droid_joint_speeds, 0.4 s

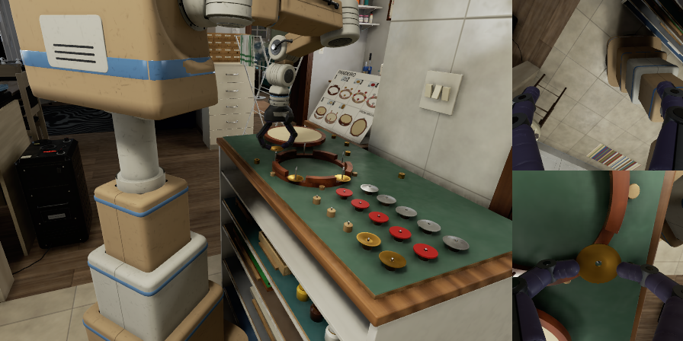R joints 85 34 -107 104 -71 -10 22, 351 -244 951, 0 0 -100, -74 68 0, 37, tips 0 -26 130, 0 27 131. L joints -10 147 23 126 -52 44 -111, 293 341 1243, 0 0 -100, 0 -100 0, 126, tips 0 75 146, 0 -74 147. Torso joints 643. Base. Camera -533 -633 1290, 81 43 -40, 47 -88 3

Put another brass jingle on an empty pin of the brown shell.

[-0.18, -0.05, -0.06, -0.20, 0.15, -0.11, -0.15, 0.83, 0.000, 0.000, 0.000, 0.000, 0.000, 0.000, 0.00, 0.00, 0.00, 0.00, 0.00, 0.00, 0.00, 0.00, 0.000, 0.000, 0.000, 0.000, 0.000, 0.000, 0.000, 0.000, 0.000, 0.000]
